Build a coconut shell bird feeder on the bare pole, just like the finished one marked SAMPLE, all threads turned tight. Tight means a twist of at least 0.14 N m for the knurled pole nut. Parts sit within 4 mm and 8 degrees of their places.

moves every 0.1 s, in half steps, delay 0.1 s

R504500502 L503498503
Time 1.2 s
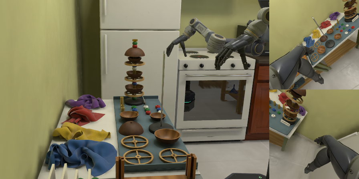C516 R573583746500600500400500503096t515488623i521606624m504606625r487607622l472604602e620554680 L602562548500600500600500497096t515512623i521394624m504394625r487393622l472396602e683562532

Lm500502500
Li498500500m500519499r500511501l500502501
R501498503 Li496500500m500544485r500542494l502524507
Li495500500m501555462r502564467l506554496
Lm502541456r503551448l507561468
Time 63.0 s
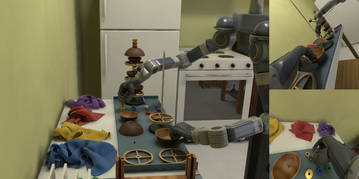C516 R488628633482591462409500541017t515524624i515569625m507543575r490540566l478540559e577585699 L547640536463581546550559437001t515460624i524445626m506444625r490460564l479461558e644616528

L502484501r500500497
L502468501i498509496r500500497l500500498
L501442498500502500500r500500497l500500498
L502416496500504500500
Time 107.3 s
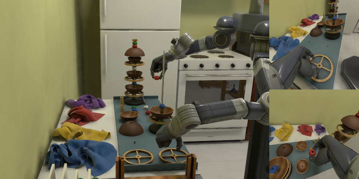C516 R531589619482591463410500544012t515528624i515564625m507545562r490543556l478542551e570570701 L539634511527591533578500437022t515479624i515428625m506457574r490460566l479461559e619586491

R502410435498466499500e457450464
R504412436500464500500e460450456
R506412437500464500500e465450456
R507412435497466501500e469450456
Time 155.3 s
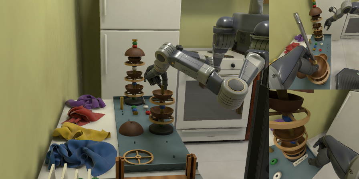C516 R524616693467591474437500578028t515517625i515576625m506543574r491540566l478539559e628594713 L534594579533591526562500422005t515468624i516441626m507455562r490457556l478458551e589576501

L503514499t500497499i501503499
Lt500501500i500499500
Lt500502500i499498500
Lt500503500i499497500
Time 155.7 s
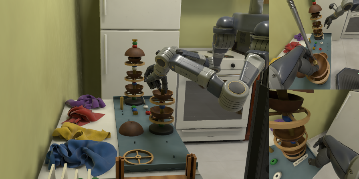C516 R524616693467591474437500578028t515517625i515576625m506543574r491540566l478539559e628594713 L534597579533591526562500422007t515470624i516440626m507455562r490458556l478458551e591578501

Lt500504500i499496500
Lt500504500i499494500m500501505r500500503l500502504
Lt500501500m500501504r500501503l500501503
Lm499501508r500502507l501502506
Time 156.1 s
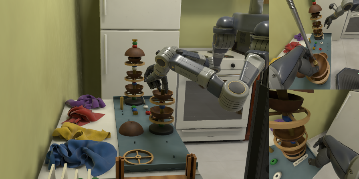C516 R524616693467591474437500578028t515517625i515576625m506543574r491540566l478539559e628594713 L534597579533591526562500422013t515474624i515435626m507456565r490458557l478459553e591578501

Lm499500504r500501504l501500503
Ll500500503
Lm500500502r500500502l500500502
hold
Lm500500502r500500502
Lm500500502r500500502l501500501
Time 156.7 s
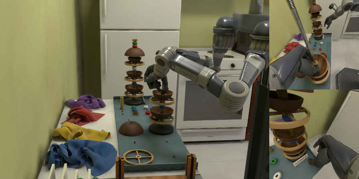C516 R524616693467591474437500578028t515517625i515576625m506543574r491540566l478539559e628594713 L534597579533591526562500422013t515473624i515432626m506457571r490459564l478460558e591578501

L501498498m500500502
R507502490500502500500 L497488497m500500502
R510506478500504500500 L492476492t500504500i500497499m500499502r500501501l500501501
R516512459501508498500 L489466486500498500500t500506500i500495499
R522520440500512496500e476522481 L487462481500496500500
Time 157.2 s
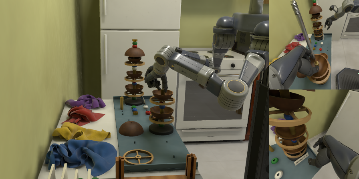C516 R525617691467591475439500579028t515517625i515576625m506543574r491540566l478539559e628595712 L533595579533591526562500422014t515474624i515432626m506457573r490459565l479461559e589577501

R522528425500514496500e468528473 L486474472500488500500i500497500
R517534416501514498500e464534462 L485490465500478500500
R507538411499512502500e459536454 L486506457500470500500
R494538414498510504500e456534452 L488514453499466502500
